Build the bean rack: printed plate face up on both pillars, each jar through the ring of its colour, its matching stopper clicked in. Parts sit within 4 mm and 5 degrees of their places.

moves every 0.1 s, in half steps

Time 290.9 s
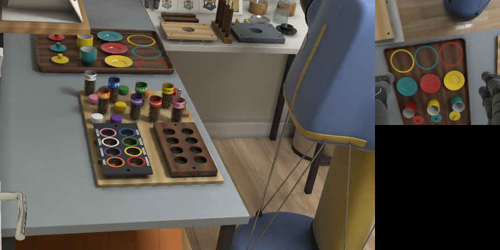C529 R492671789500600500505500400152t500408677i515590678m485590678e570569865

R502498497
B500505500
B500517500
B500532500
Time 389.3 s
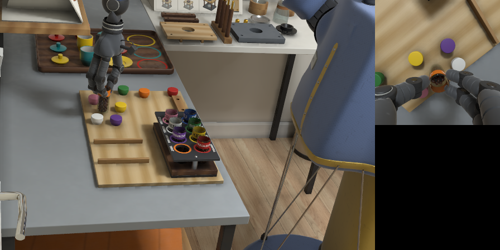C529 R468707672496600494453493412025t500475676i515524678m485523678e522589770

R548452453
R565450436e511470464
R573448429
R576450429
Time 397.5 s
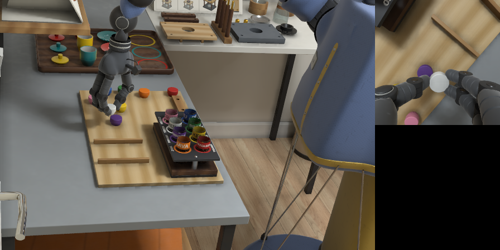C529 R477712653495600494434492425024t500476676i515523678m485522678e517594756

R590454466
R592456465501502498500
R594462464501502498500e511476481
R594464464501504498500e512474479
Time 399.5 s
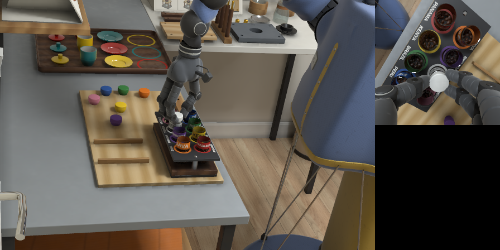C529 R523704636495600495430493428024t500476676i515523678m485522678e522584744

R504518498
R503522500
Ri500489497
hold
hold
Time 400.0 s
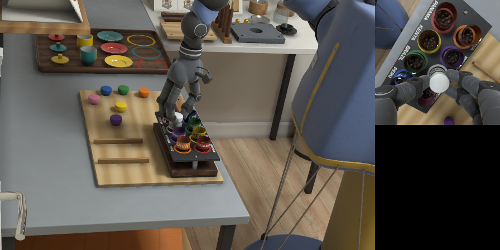C529 R523704637495600494430492429024t500477676i515523677m485523677e522585744

R502508497t500507498i500494499m500494499
R502500497t500499500i500499500m500499500
R502498497t500499500i500501500m500501500
R501494498t500498500i500503500m500503500
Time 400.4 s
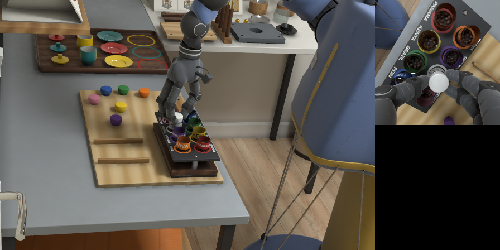C529 R523704636495600495430493428027t500475676i515524678m485524677e522585744

R503484500t500497500i500504500m500504500
R502472501t500495500i500505500m500505500
R496458512t500495500i500505500
R490454527i500503500e517474534
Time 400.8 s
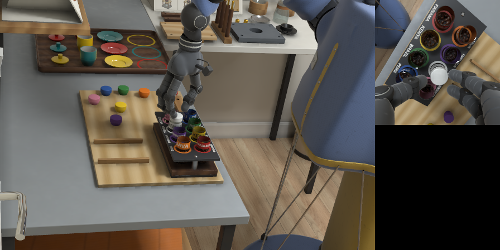C529 R522699637495600495431493428036t500470676i515529678m485529678e523582746

R481470555m500502500
R472492581
R465510593e502512590
R468516593
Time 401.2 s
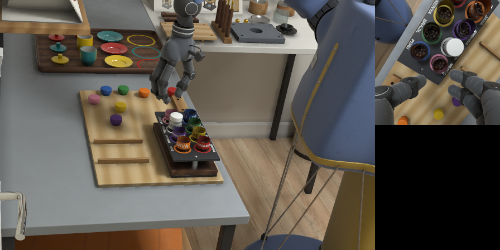C529 R516697655496600494430493429039t500469676i515530678m485530678e525581762

R468518590
R469520588
R469522588e510518579
R471524590
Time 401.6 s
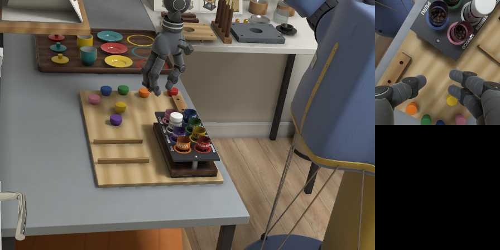C529 R509702675496600494431493428039t500469676i515530678m485531678e527585780

R469526588
R468528590e514528576
R469528588e518524572
R470528587
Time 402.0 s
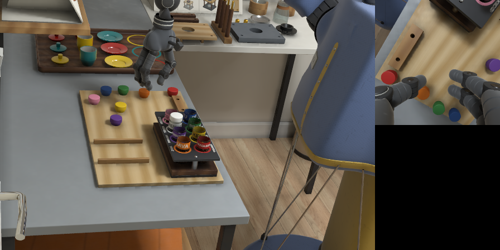C529 R502708694496600494431493428039t500469676i515530678m485531678e531590797

R472530581
R475528573
R481520555503500502500e514518539
R488514538e510510524
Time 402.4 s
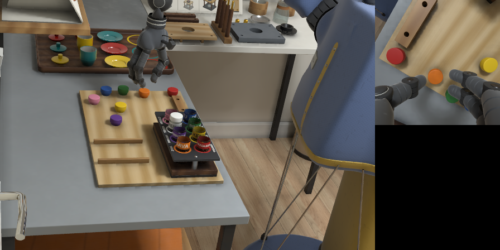C529 R497714708495600495431493428039t500469676i515530678m485531678e534596810

R494506518e505506513
hold
hold
hold
R503516495
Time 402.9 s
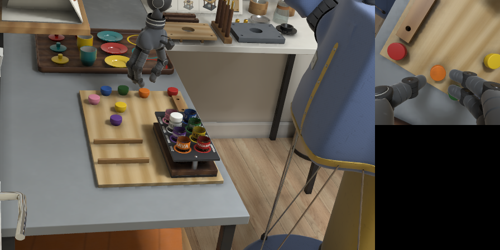C529 R497714710495600495431493428039t500469676i515530678m485531678e535596811

R502536494
R502544494
R502538497t500503500i500496500m500497500
R504522498t500504500i500495500m500496500
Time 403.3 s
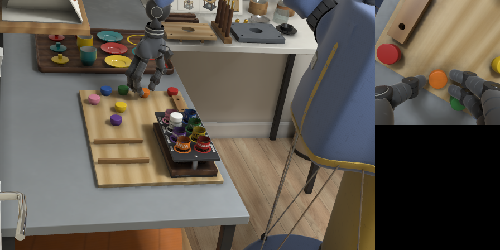C529 R497723709495600495430493428038t500469676i515530678m485530678e532601810

R504510498
Rt500504500i500495500m500496500
R501498498t500504500i500495500m500496500
Ri500495500
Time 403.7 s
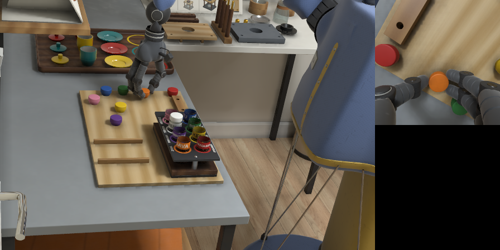C529 R497724709495600495431493428029t500473676i515524678m485525678e531602810

Rt500499501i500501500m500496501
Rt500499500i500499499m500501500
Rt500506498i500495498m500497499
Rt500512496i500490497m500494497
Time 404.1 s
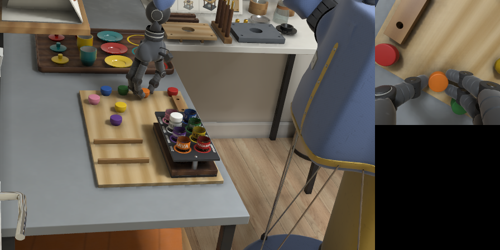C529 R497724709495600495431493428028t500473676i515524678m485524678e531602810

Rm500493498
Rm500493498
hold
hold
R502480497e506488502
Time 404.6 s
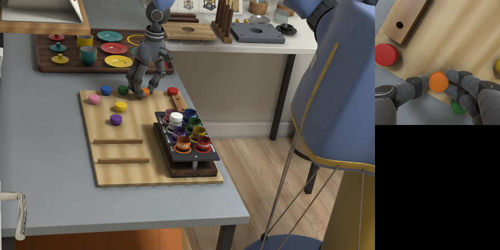C529 R497724709495600495431493428026t500475676i515523678m485523677e531602810

R505460493e512478501
R511444474500498500500e508470489
R518438451500496500500e500466468
R526436425e491460447
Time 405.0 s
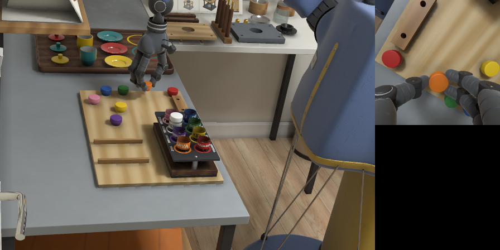C529 R498716706495600495431493428026t500475676i515523678m485523677e533595806

R531442409500496500500e486464434
R535450400e483468424
R536456398498496499500e483472417
R537460396498496499500t500511497m500493498e483474417
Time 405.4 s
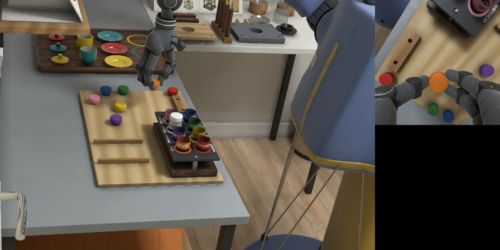C529 R505704684495600495433493426026t500475676i515523678m485523677e530587790

R536464395500496500500t500510497e483478414
R537470393500496500500e483482410
R538474395498496499500e488484410
R537476393498496499500e489488409
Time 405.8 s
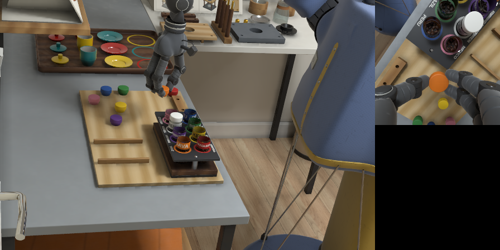C529 R512697662495600495435493424025t500475676i515523678m485523677e527581770

R537478393500496500500e490492407
R539484393500496500500e492494404
R539488390498496499500e495496403
R538492392497496500500e498500403
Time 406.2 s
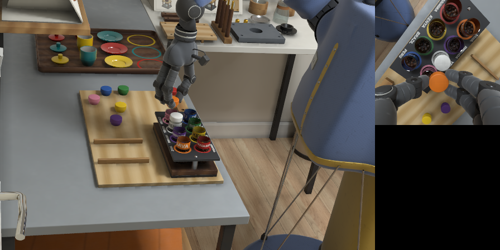C529 R519694642496600495437494422025t500475676i515523678m485523677e525579748

R538498395499496502500e499504401
R538504399499496502500t500512496i500490498m500491498e500508407
R532508410498496499500t500511496i500491498m500493498e500512417
R524510431t500512495i500490497m500491497e501514437
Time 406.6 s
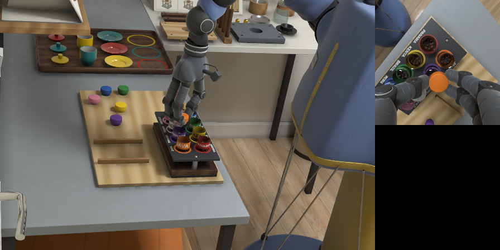C529 R526695619496600495440494420025t500475676i515523678m485523678e526579728

R518508451t500511496i500491497m500493497
R510504475499498502500
R506500492t500509497i500492497m500493498
R503498500
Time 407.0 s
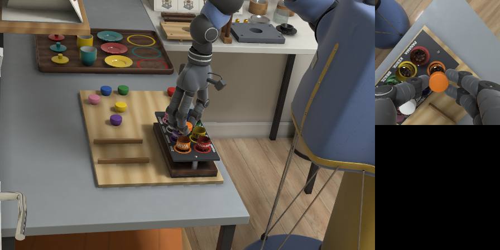C529 R528696612496600495441494420025t500475676i515523678m485523677e527580721

hold
R501500498
R501510498
R504522498
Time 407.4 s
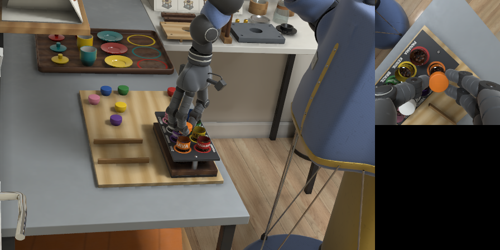C529 R528697612496600495441493420025t500475676i515523678m485523677e526581721

R504526498
R503524500
R503522500
R503522500
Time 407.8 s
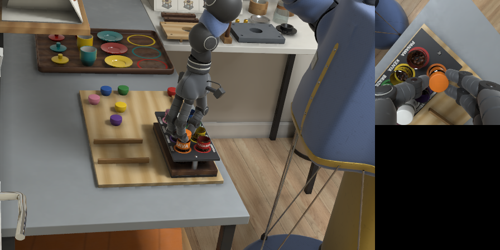C529 R529703612496600495441493420025t500475676i515523678m485523677e524585720

R503520500
R503520500t500510497i500491498
R503520500500500500500t500511497i500490498m500491498
Rt500513496i500488497m500490497
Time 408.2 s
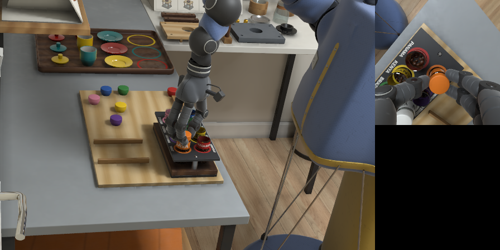C529 R529705612496600494441493420025t500476675i515523678m485524677e523586720

Rm500489497
hold
Rt500516494i500487496m500487496
R502512501t500519493i500485495m500485495e498504499
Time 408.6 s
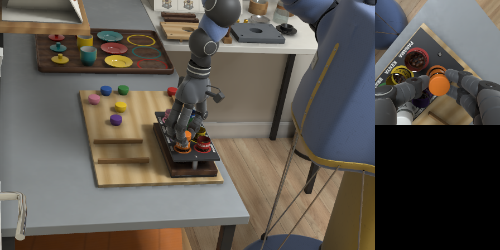C529 R529706612496600494441493420025t500476675i515522678m485524677e523587720

R502516501
Ri500484495
hold
hold
R502496501496500502500t500520492i500483494m500484495
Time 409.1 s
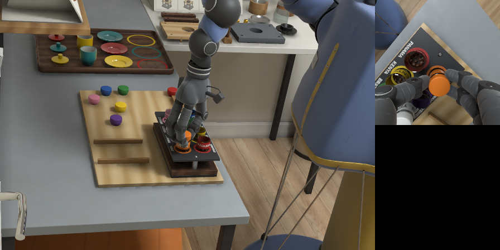C529 R529706612496600494441493420024t500476675i515522677m485524677e523586720

R502484501494500505500
R502494501m500483495
R504508498
R504518498
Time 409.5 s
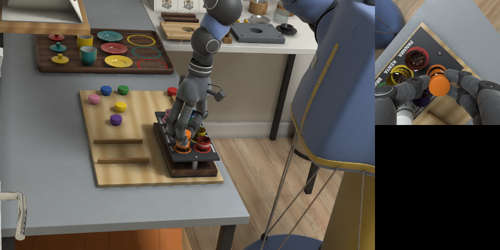C529 R529705612493599491441489420024t500476675i515522678m485524678e523586722

R503518500
R502518501
R502516501500500500500
hold
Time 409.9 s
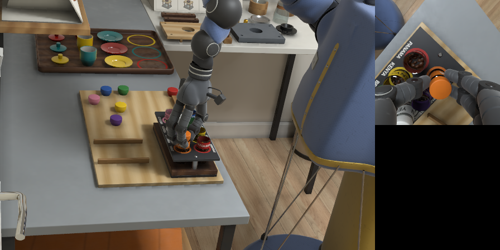C529 R529707612493599491441489420023t500477675i515521677m485525678e522588722

hold
R500488497506500495500
R498474496511500491500t500520492m500481493e516482474
R501486496509500494500
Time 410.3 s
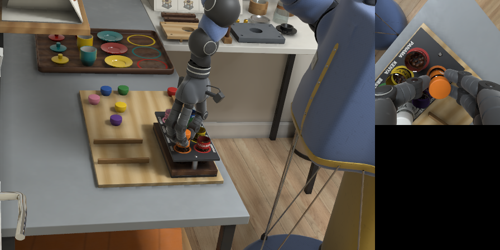C529 R529706612496600493441492420024t500477675i515521677m485525678e523586720

R506506499t500518493i500487496m500484494
R504520501t500516495i500489497m500486495
R503518500t500515495i500490497m500487496
R503510500
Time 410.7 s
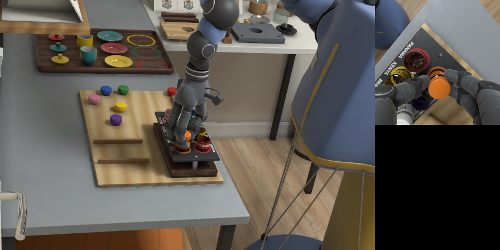C529 R529707612497600496441495420024t500476675i515521677m485524677e523587719

Rt500518494i500488497m500486496
Rt500520492i500487496m500484495
Rt500522491i500485495m500482494
R502506501
R501490498499500502500
R501476498498500503500
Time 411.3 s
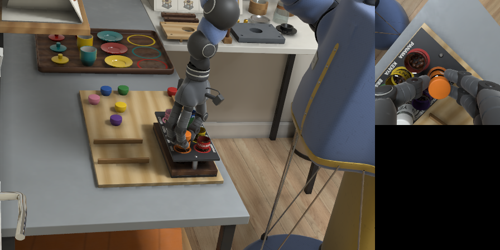C529 R529707612497600495441494420024t500476675i515521677m485525677e523587719

R501484498t500520492i500487496m500484495
R503506500t500515494i500490497m500487496
R503520500t500516494m500486496
R503518500t500519493i500487496m500484495
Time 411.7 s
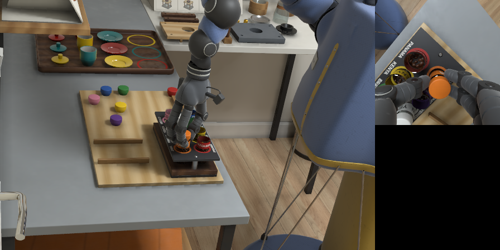C529 R529707612496600495441493420024t500476675i515521677m485525678e523587719

R503508500t500521492i500485495m500482494
R503508500t500522491m500481494
hold
hold
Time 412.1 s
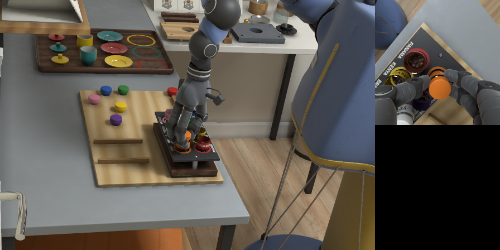C529 R529707612496600494441493420023t500477675i515521677m485525678e523587720

R501486498e505490503
R500464497e511478505
R501452498e513474509
R503456500e510480510
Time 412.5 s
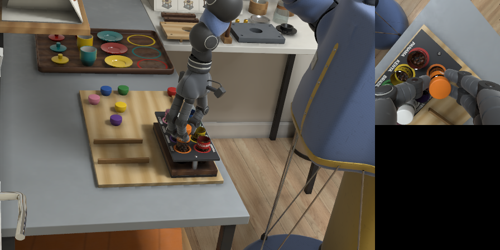C529 R529701612496600494441493420024t500477675i515521677m485525678e525584720

R503466500e507484507
R501474498e505488503
R501484498
hold
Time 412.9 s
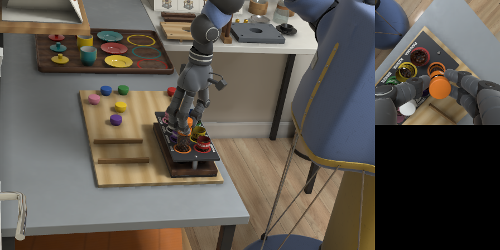C529 R529696612496600495441493420024t500477675i515521677m485525678e526581721

hold
hold
R500512500
R497524500
R497528500
